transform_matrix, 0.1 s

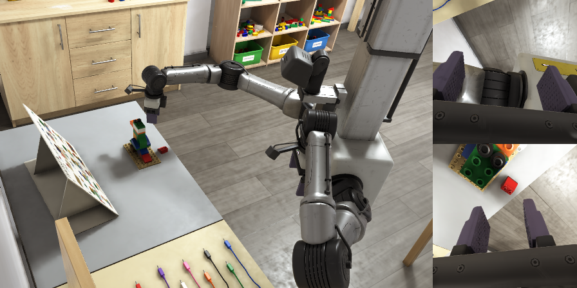R 629 -325 178, 0 -1 -100, -10 -99 1, 45. L 199 221 427, 1 1 -100, 1 -100 -1, 94. Base. Camera 526 1004 1182, -9 -76 -64, -99 2 11
right matrix: 0.995 -0.100 0.003 0.629 -0.100 -0.995 -0.006 -0.325 0.004 0.005 -1.000 0.178; gripper: 0.045
left matrix: 1.000 0.009 0.005 0.199 0.009 -1.000 0.010 0.221 0.005 -0.010 -1.000 0.427; gripper: 0.094
base: 0.000 0.000 0.000

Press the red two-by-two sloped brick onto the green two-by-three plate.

right matrix: 0.896 -0.444 -0.001 0.601 -0.444 -0.896 0.005 -0.326 -0.003 -0.004 -1.000 0.126; gripper: 0.046
left matrix: 1.000 0.009 0.006 0.199 0.009 -1.000 0.011 0.222 0.006 -0.011 -1.000 0.427
